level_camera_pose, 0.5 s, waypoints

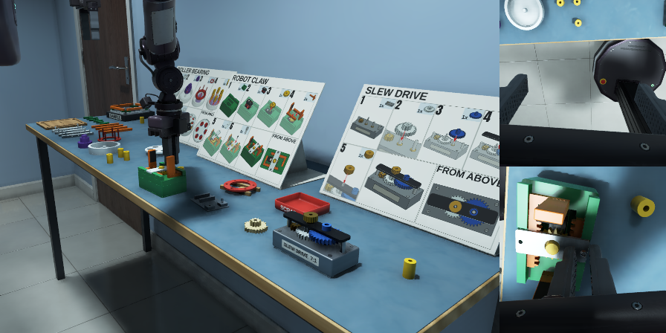R -202 303 1073, 0 100 0, 52 0 85, 13. L -451 -8 1268, 0 100 0, 51 0 -86, 110. Base. Camera 375, 0 29 96, 100 0 0
R449576518500600500552500585013 L387498567500600500551500414110 B500500500

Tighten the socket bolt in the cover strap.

R450576518500600499569500573000
